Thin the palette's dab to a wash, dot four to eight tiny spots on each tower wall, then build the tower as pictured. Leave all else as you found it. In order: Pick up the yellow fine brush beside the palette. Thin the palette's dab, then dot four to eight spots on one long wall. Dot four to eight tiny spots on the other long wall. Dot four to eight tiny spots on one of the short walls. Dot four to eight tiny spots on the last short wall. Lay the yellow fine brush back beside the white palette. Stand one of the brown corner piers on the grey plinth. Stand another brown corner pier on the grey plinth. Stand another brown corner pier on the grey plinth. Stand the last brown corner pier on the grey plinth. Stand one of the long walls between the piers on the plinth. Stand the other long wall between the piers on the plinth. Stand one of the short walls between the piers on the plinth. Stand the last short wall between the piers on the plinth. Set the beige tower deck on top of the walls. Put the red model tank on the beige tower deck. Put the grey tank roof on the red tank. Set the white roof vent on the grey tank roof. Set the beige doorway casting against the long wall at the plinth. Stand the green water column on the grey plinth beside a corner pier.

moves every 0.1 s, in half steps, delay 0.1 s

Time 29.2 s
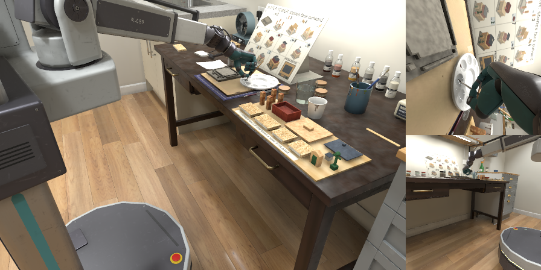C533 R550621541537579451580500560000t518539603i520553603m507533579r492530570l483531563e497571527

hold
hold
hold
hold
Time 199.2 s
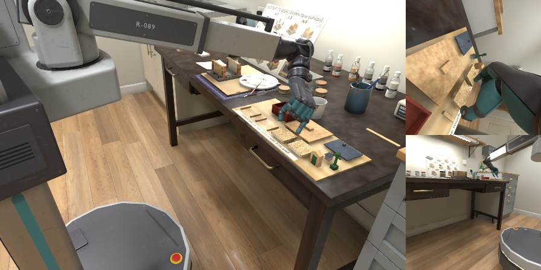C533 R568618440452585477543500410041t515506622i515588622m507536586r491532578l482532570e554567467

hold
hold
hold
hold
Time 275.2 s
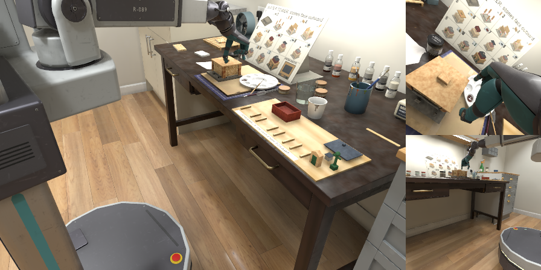C533 R537605552495600501587504548042t515505623i515588622m507536586r491531578l482532570e500550515

R563512370499504497500t500494499i500507499m500501502r500500501
R561512369l500500501
R560512371497504497500i500503500
R560512371
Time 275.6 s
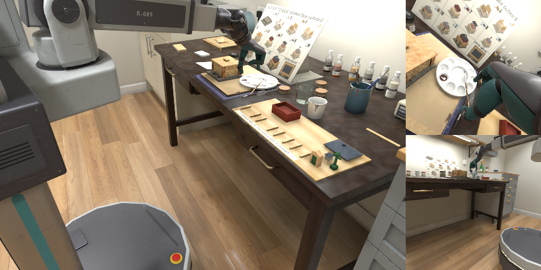C533 R549607525496600501589503546042t515506622i515589622m507536587r492531578l482532570e509552493

R560514371497504497500
R562514372
R561512376499504497500
R555512384499504497500
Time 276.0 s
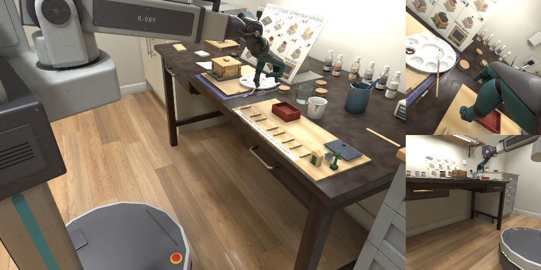C533 R562610498498600501590502544043t515505622i515590622m507536587r492531578l481532570e518554471

R545510402497502497500
R536508424497502497500
R524504454
R511502479
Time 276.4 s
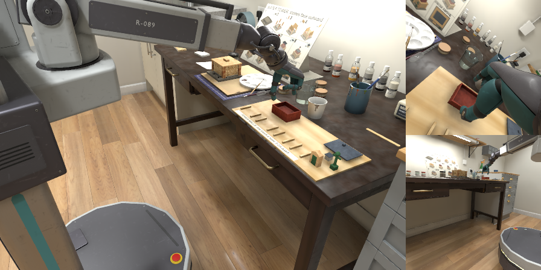C533 R572612477500600501590500543043t515505622i515590622m507536587r492531578l481532570e525556454

R504500495
hold
hold
hold
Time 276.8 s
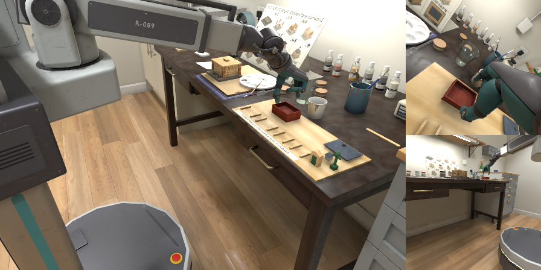C533 R574612474500600500591500542043t515505622i515590622m507536587r492531578l481532570e526556452

hold
hold
R501502503
hold
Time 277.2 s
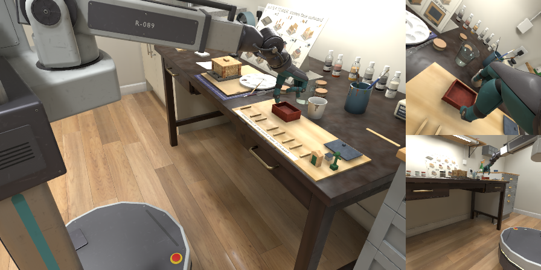C533 R574612474500600500591500542043t515505622i515590622m507536587r492531578l481532570e526556452

hold
hold
R500508500
R500516500
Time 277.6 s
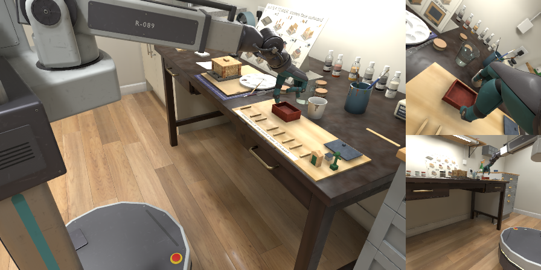C533 R574612474500600500591500542043t515505622i515590622m507536587r492531578l481532570e526557453

R502528501502500501500
R501538503501500503500
R499540502
R500532500
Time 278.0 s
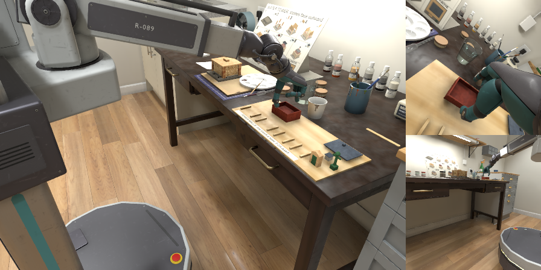C533 R573618474499600501591500542043t515505622i515590622m507536587r492531578l481532570e527561452

R502524501
R502514501
hold
R500502500
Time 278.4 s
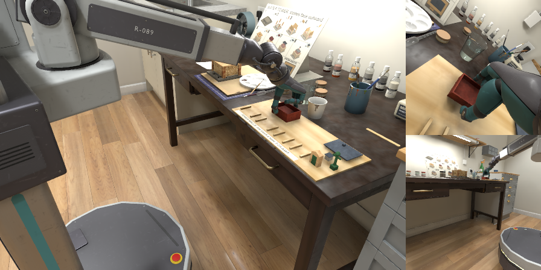C533 R573623474499600501591501542043t515505622i515590622m507536587r492531578l481532570e527565453

hold
hold
Rt500501500i500498500
Rt500504500i500495501
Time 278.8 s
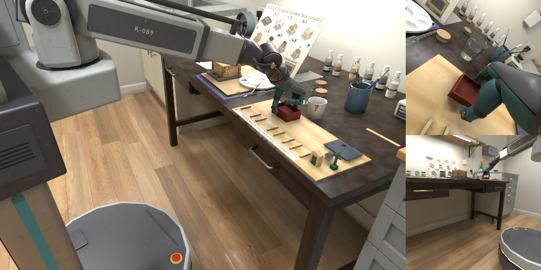C533 R573623474499600501591501542043t515505622i515590622m507536587r492531578l481532570e527565453

hold
Ri500493500
Ri500496500
Rt500501500i500496500
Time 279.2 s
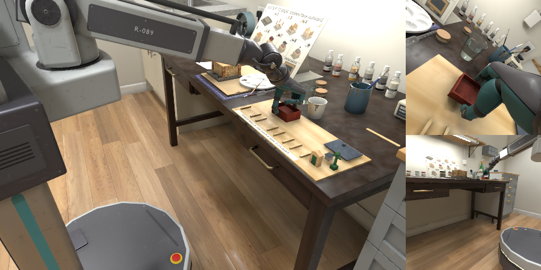C533 R573623474499600501591501542037t515509622i515585623m507536587r492531578l481532570e527565453

Rt500502500
Rt500503500
Rt500504500
Rt500503500i500493500m500500499r500500499l501500500
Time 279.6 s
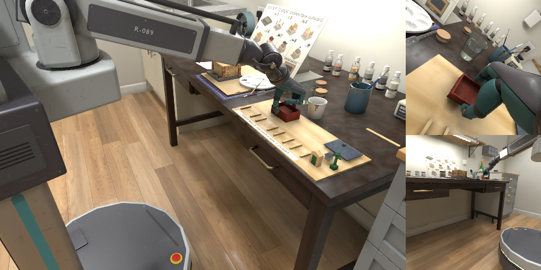C533 R573623474499600501591501542034t515510622i515582623m507536587r492531578l481532570e527565453

Rt500507500i500487500m500499497r500499497l501500497
Rt501511499i501484499m500498496r500499496l502499496
Rt501511499i501487500m500498496r500499496
Rt500510499i501489500m500498496r500499496l502500496
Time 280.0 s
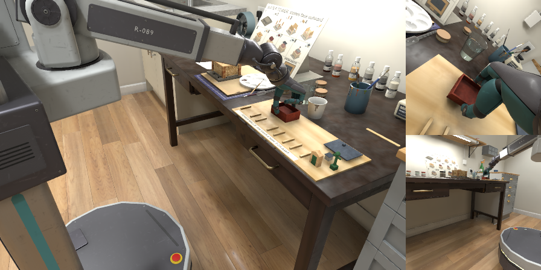C533 R573623474499600500591501542032t515510622i515579623m507535584r492530576l482532568e527565453

Rt500508499i501491500m500498496r500499496l502499496
R500496504t500511498i501488499m500499496r500499496l501499496
R497490512t500512498i501487499m500499496r500499496l501499496
R488480530i501486499m500499496r500499496l500500497
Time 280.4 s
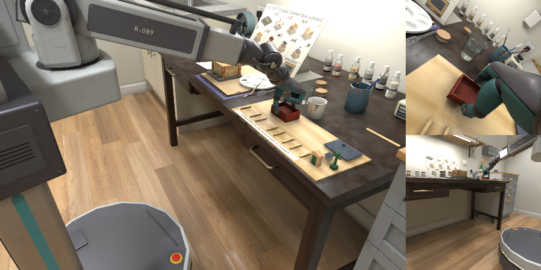C533 R573623474499600500591501542030t515511622i515579623m507533579r492529572l484531563e527565453

R477472551m500499496r500499496l500500497
R462466580t501510498i501488499m500499496r500499496
R451466601t501508499i501489500m500499496r500500496l500500498
R444466618t500507499i501490500m500500497l500501498
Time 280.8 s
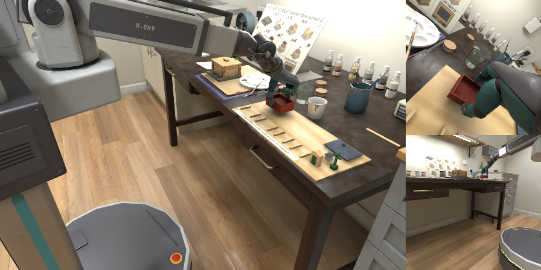C533 R568617484499600500591501542029t515512622i515580623m507532574r492528568l483530559e522561461

R442468623t500505499i501491500m500501498l501501500
R440468627t500510499i501487499r500501498
R441468625t500511498i501486499
R441468625i501486499m500500499r500501498
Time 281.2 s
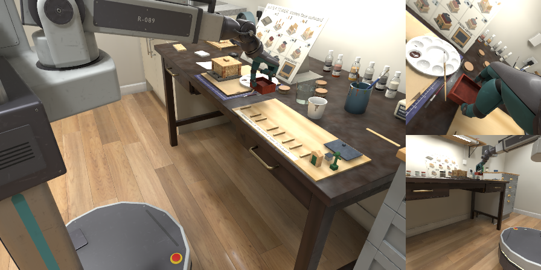C533 R556610509499600500591501542030t516511622i515580623m507532571r492528566l483531557e512555481

R441468625t500510498i501488499r499500497l500499500
R440468627t499508499i500490500
R440470627t499506499i500492500r499500498l500500501
R442472623t499504499i500493500m500500502r500501500l501500503
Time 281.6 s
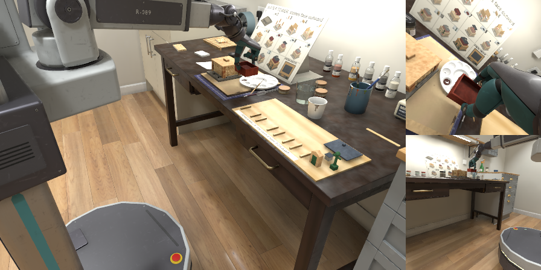C533 R543604536500600500591501542030t516511622i515580623m507532570r492528564l483531557e501549503

R443478619t500508499i501488500m500500503r500501501
R448488608t500511498i501485499m500500501r500501499l501500502
R458498591l501500500
R472506562m500500498r500500497
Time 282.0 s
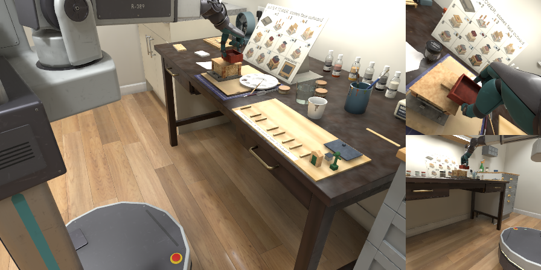C533 R530599561500600500591500542030t515511622i515580623m507532572r492529566l483531558e493546525

R482508538
R493506517
R500502504
hold
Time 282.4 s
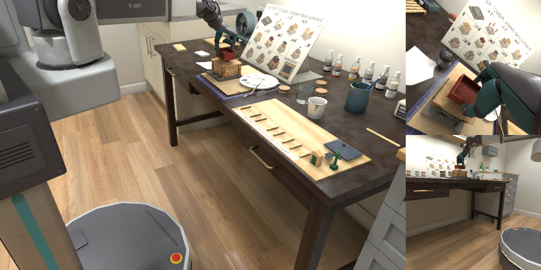C533 R526600570500600500591500542030t515511622i515579623m507532571r492529565l483531557e489547534

hold
hold
hold
hold
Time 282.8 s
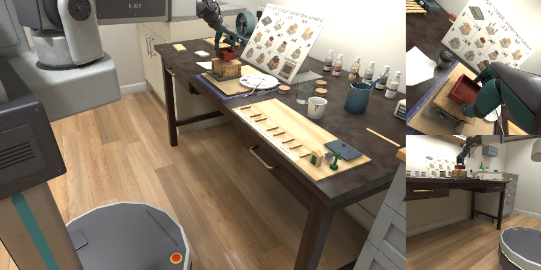C533 R526600571499600500591500542030t515511622i515579623m507532571r492529565l483531557e489547534

R503500497
hold
hold
hold
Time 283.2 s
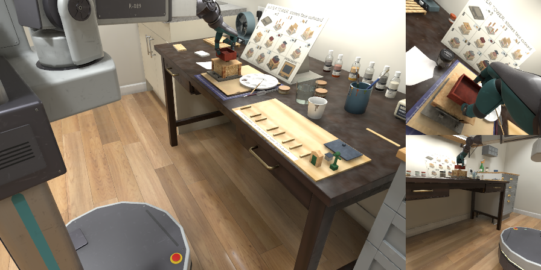C533 R526601570499600500591500542030t515511622i515579623m507532571r492529565l483531557e489547533

R503500499t500510498i502487499m500500499l500501500
R504502500
R506506500
R506508502t500507499i501490500
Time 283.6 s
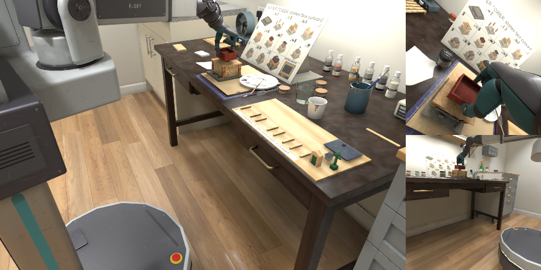C533 R526601570499600500591500542029t515512622i515579623m507532570r492529564l483531557e490547533

R504512502t499504499i500492500m500500502l501500502
R503514499t499503499i500494500m500501504r499500501l501500504
R501512498t499504499i500492500m500501506r499500503l501500505
R503510499t500509498i501487499m500500503r499500501l501500503
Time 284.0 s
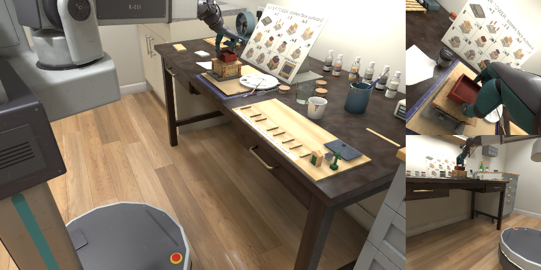C533 R526603571499600500591500542030t515511622i515580623m507532571r492529565l483531557e490549534

Rt500511498i501485499m500500499r500500498l501500500
R503502499t500512498i501485499m500500497r500500496
Rt500510499i501487500m500500496l500500498
Rt500507499i501490500
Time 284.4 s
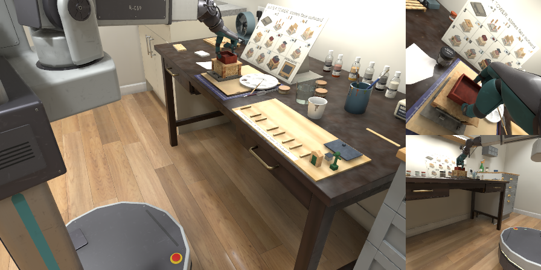C533 R527605571499600500591500542030t515512622i515579623m507533573r492529566l483531559e490551534

Rt500506499i501491500m500499500l501500501
Rt500511498i501487499m500500501
Rt500512498i501486499l501500501
Ri501485499m500500499r500500498l501500500
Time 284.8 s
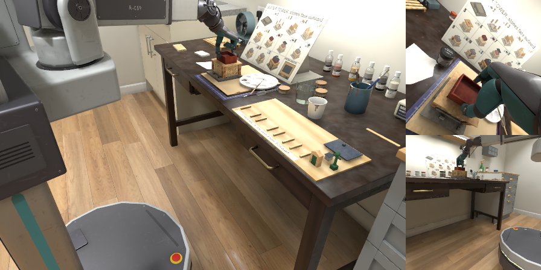C533 R527605571499600500591500542030t515511622i515580623m507532571r492529565l483531558e490551534

R501502498t500509499i501489500
R501500498t500503500i500496500m500500499r500500499l500500501
Rt500499500i500501500m500500501r500500501l500500501
R502500501
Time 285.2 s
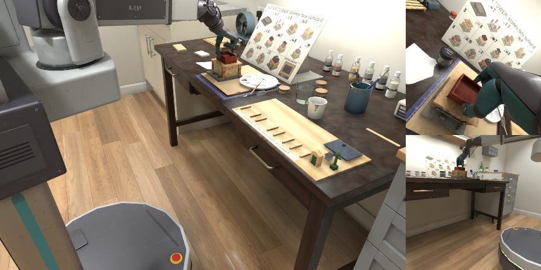C533 R526605570499600500591500542030t515511622i515580623m507532571r492529564l483531557e490551534

Rt500499500i500501500
Rt500499500r500500499
R503498499t500497500i500503500
R503492499t500494499i500507499m500501505r499500503l500500503
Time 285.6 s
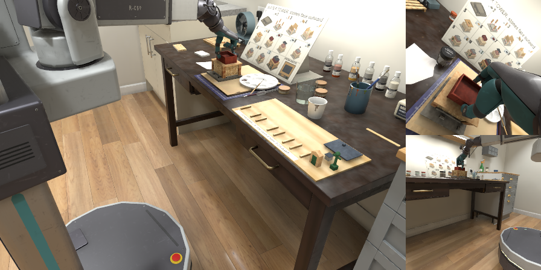C533 R526605571499600500591500542033t515509623i515582623m507532572r492529566l483531558e490551534

R503484497499500502500t500495499i500507499m500502509l500500505
R508472486t500498499m500502509r499502509l500501509
R518462468m499503508l500501506
R528460443i500501500m499502506r500502506l500501505
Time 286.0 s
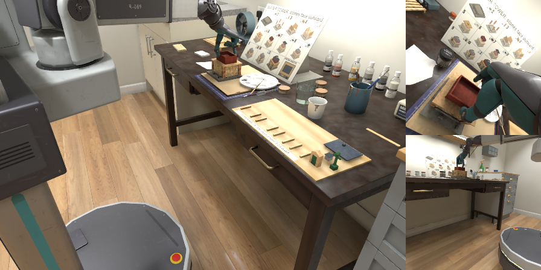C533 R527601570499600500591501542042t515504622i515589622m507534580r492529570l482531562e491548533

R540466421t500501501m500501505r500501503
R551480398m500501502r500500502l500501502
R559494386m500501502r500500502l500501504
R562508378498500499500
